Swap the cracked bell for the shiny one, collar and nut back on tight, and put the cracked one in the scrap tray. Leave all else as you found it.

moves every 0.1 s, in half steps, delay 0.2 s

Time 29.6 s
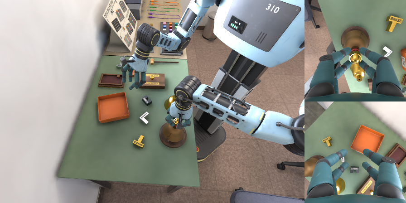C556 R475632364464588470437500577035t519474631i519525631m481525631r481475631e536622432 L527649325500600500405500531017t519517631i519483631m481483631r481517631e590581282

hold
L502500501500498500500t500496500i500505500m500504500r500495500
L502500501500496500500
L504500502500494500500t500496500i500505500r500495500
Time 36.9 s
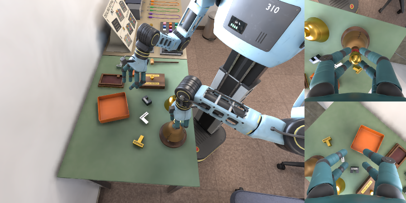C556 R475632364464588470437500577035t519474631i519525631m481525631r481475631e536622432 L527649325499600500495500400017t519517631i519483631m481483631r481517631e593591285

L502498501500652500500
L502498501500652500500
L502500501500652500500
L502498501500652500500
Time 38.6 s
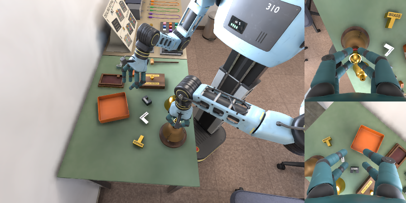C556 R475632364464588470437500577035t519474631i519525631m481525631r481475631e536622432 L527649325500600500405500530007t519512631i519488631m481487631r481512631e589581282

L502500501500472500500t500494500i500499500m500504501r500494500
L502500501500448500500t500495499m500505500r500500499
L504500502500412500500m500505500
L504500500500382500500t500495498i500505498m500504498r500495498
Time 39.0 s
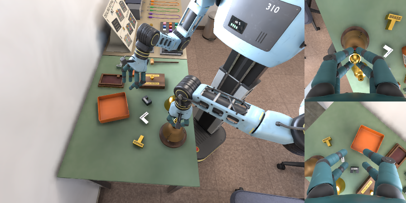C556 R475632364464588470437500577035t519474631i519525631m481525631r481475631e536622432 L526648325500600500402500522003t519508632i519488632m481490632r481508632e590582283

L504500500500362500500t500492496i500510496m500508496r500489496e506518505
L504500502500354500500t499489495i500514494m500512494r500485494
L504498502500350500500t499489495i500513495m500513494r500485494
L504498502500348500500i500512495
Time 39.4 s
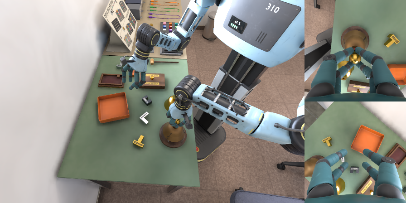C556 R475632364464588470437500577035t519474631i519525631m481525631r481475631e536622432 L526649325500600500409500459000t519506632i519490631m481492631r481507631e591585283

L504498502500348500500m500512494r500487494
L504498502500348500500
L503498504500350500500
L503498504502350501500
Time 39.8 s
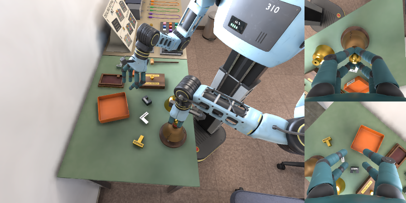C556 R475632364464588470437500577035t519474631i519525631m481525631r481475631e536622432 L527649324500600500470500405000t519505631i519491631m481492631r481506631e592590285

L503498504502348501500
L503498504500348500500
L503498504500348500500e506528519
L501498503500350500500
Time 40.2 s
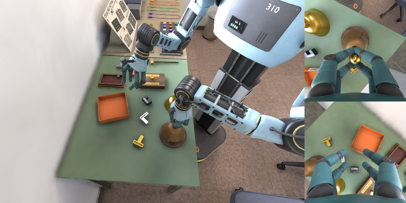C556 R475632364464588470437500577035t519474631i519525631m481525631r481475631e536622432 L527649324500600500551500414000t519505631i519491631m481492631r481506631e594595288

L501498503500350500500
L501498503500348500500
L501498503502348501500
L501498503501348503500
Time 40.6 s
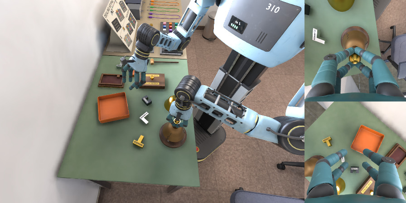C556 R475632364464588470437500577035t519474631i519525631m481525631r481475631e536622432 L527649324500600500598500481000t519505631i519491631m481492631r481506631e595600291

L501498503499348502500
L501498503500348500500
L500498500500348500500e506532538
L500498500500350500500
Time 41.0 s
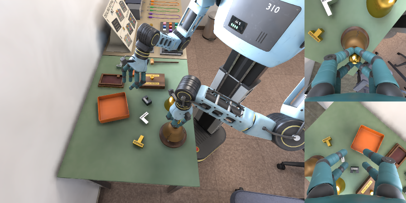C556 R475632364464588470437500577035t519474631i519525631m481525631r481475631e536622432 L527648325500600500572500569000t519505631i519491631m481492631r481506631e597606297

L500498500499350502500
L502498501499348502500
L502498501500348500500
L503498499500356500500e503526553
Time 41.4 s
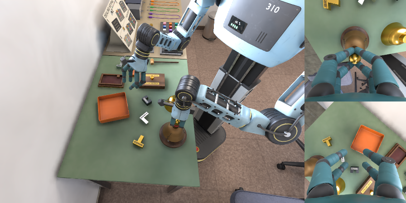C556 R475632364464588470437500577035t519474631i519525631m481525631r481475631e536622432 L527648325500600501507499600000t519505631i519491631m481492631r481506631e598612304

L503498499498396499500
L503498499498442499500
hold
Lt499493497i500508496m500509496r500491496
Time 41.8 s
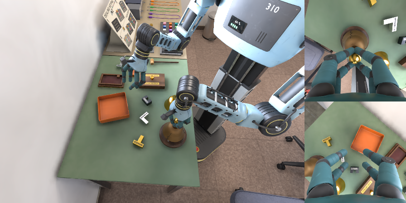C556 R475632364464588470437500577035t519474631i519525631m481525631r481475631e536622432 L526648325500600500437500578000t519505631i519491631m481492631r481506631e599615311

Li500509496r500490496
Lt499492496i500510495m500511495r500489495
Lt499494496i500509496m500509495r500491495
L503498499499502502500t499501498i500502498m500502498r500499498
L503498499499504502500t499509500i500495500m500494500r500508500
L503498499500506500500t499511500i500492500m500491500r500510500
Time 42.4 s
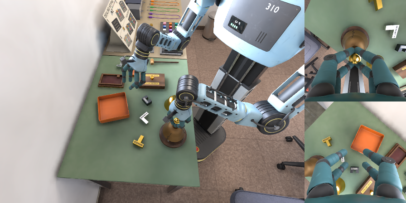C556 R475632364464588470437500577035t519474631i519525631m481525631r481475631e536622432 L526648325500600500435500576000t519505631i519491631m481492631r481506631e599615312

L502498501500516500500t500510501i500492501m500491501r500510501
L502500501500532500500t500506500r500507500
L502500501500562500500t500502500i500498500m500498500r500503500
L502498501500598500500t500499500
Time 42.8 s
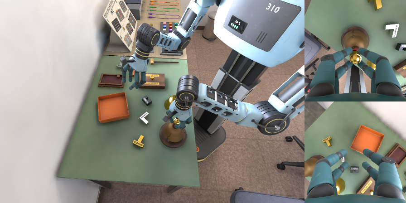C556 R475632364464588470437500577035t519474631i519525631m481525631r481475631e536622432 L527648325500600500439500579016t519517631i519484631m481484631r481516631e599615311

L503498499500628500500t500499500r500499500
L503498499500644500500e493466443
L503498499500650500500
L504498500500652500500
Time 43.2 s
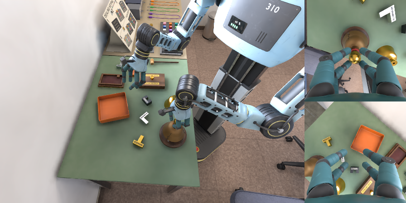C556 R475632364464588470437500577035t519474631i519525631m481525631r481475631e536622432 L526648325500600500489500599018t519517631i519483631m481483631r481517631e598611304

L504500500501652498500
L502500501501652498500
L502498501501652498500
L502498501503652499500
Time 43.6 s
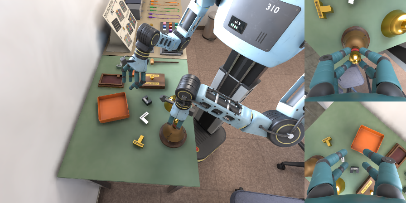C556 R475632364464588470437500577035t519474631i519525631m481525631r481475631e536622432 L527648325500600499575501566018t519517631i519483631m481483631r481517631e597606296

L503498499502652501500
L503500499500652500500
L503498499500652500500
L502498501500652500500
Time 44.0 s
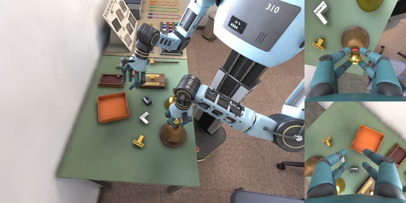C556 R475632364464588470437500577035t519474631i519525631m481525631r481475631e536622432 L527648325500600500600500498018t519517631i519483631m481483631r481517631e596600291

L502498501500652500500e486460475
L502500501500652500500
L502500501498652499500
L502498501500652500500
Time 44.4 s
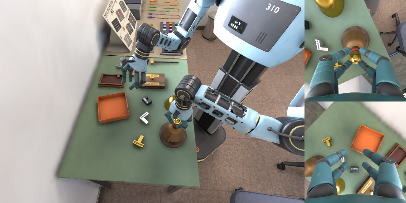C556 R475632364464588470437500577035t519474631i519525631m481525631r481475631e536622432 L527648325499600500555500417018t519517631i519483631m481483631r481517631e594594287

L502498501498652499500
L502498501500652500500
L502498501498652499500
L503498499500652500500
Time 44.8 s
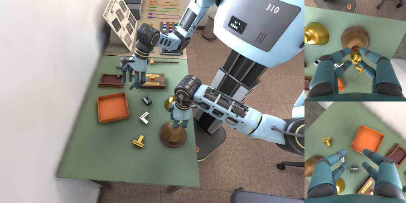C556 R475632364464588470437500577035t519474631i519525631m481525631r481475631e536622432 L527648325499600500484500401018t519517631i519483631m481483631r481517631e592589285

L502498501500652500500
L502500501500652500500
L502498501500652500500
L502498501500652500500
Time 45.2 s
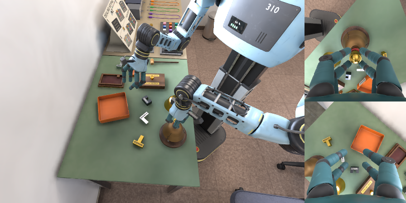C556 R475632364464588470437500577035t519474631i519525631m481525631r481475631e536622432 L527648325500600500415500447018t519517631i519483631m481483631r481517631e591585283

L502498501500628500500
L502498501499582502500
hold
hold
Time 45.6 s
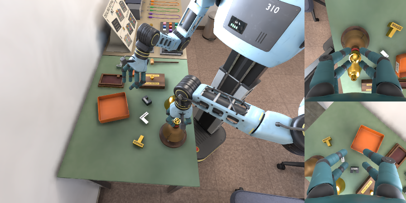C556 R475632364464588470437500577035t519474631i519525631m481525631r481475631e536622432 L526648325500600500404500527018t519517631i519483631m481483631r481517631e589582282

L502500501500504500500
hold
hold
hold
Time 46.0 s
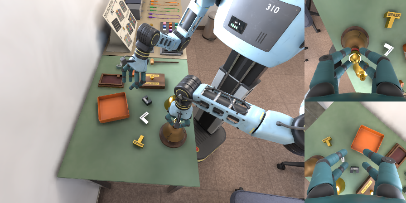C556 R475632364464588470437500577035t519474631i519525631m481525631r481475631e536622432 L527648325500600500406500533018t519517631i519483631m481483631r481517631e589581282

L504498500500498500500t500495500i500504500m500504500r500495500
L504498500500496500500
L504498500500494500500t500495500m500504500r500495500
L503498499500494500500t500495500i500504500m500504500r500495500
L502498501500494500500t500495500i500504500m500504500r500495500
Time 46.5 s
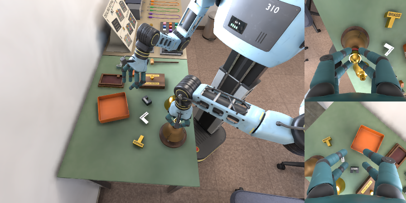C556 R475632364464588470437500577035t519474631i519525631m481525631r481475631e536622432 L527648325500600500405500531010t519512631i519486631m481487631r481512631e590581282

L502500501500490500500t500499500i500504500m500504500r500495500
L504500502500472500500t500501500i500504501m500504501r500495500e500498500
L504500500500448500500i500504500m500500501r500495499
L504500500500410500500i500505500m500499500
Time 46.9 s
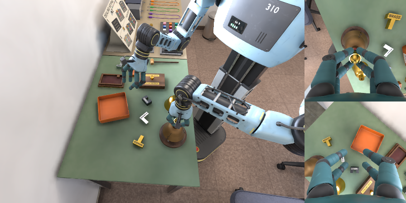C556 R475632364464588470437500577035t519474631i519525631m481525631r481475631e536622432 L527648325500600500404500527005t519510632i519489631m481490631r481509631e590582282

L502500501500378500500t500497499i500502499m500504499
L502500501500356500500t500494497i500506497m500509496r500492496
L502498501500346500500t500491496i500510495m500514494r500488494
L503498499500342500500t500490496i500512494m500514493r500486493
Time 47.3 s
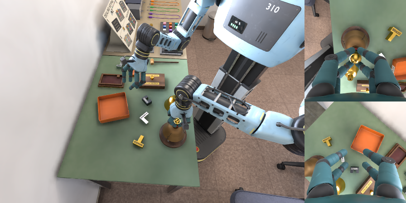C556 R475632364464588470437500577035t519474631i519525631m481525631r481475631e536622432 L527648325500600500406500467002t519511631i519492631m481491631r481507631e590584283

L503498499500342500500t500492497
L503498499500342500500
L504498500500342500500e508526511
L504498500500340500500
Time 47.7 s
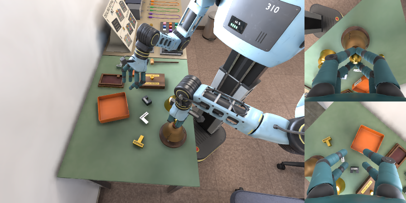C556 R475632364464588470437500577035t519474631i519525631m481525631r481475631e536622432 L527648325500600500455500411000t519506629i519494630m481493630r481506631e592589285

L504498500500340500500
L504498500500340500500
L504498500500342500500
L504498500500342500500
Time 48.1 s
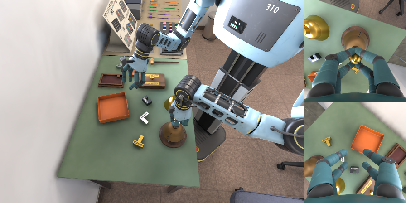C556 R475632364464588470437500577035t519474631i519525631m481525631r481475631e536622432 L527648325500600500541500409000t519505629i519494630m481493630r481505631e594594287

L504498500500342500500
L504498500502340501500
L504498500502340501500e509532527
L504498502500342500500
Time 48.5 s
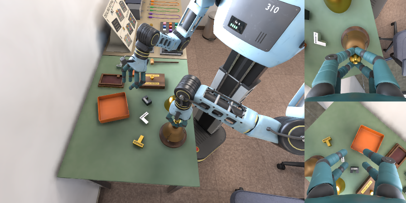C556 R475632364464588470437500577035t519474631i519525631m481525631r481475631e536622432 L527648325500600500599500485000t519505629i519494630m481493630r481505631e595600291

L504498502500342500500
L504498502500342500500
L504498502500342500500
L504498502500342500500
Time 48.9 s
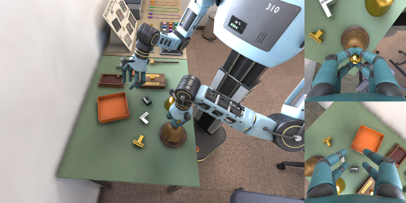C556 R475632364464588470437500577035t519474631i519525631m481525631r481475631e536622432 L527648325500600500581500559000t519505629i519494630m481493630r481505631e597605296

L504498502500342500500e506534546
L504498502498340499500
L504498502498346499500
L504496502498372499500
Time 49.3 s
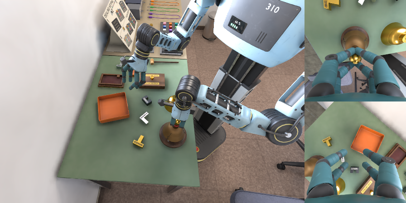C556 R475632364464588470437500577035t519474631i519525631m481525631r481475631e536622432 L527648324500600501506499600000t519505629i519494630m481493630r481505631e598611304

L502494501497404501500
L502494501497442501500
L502494501
hold
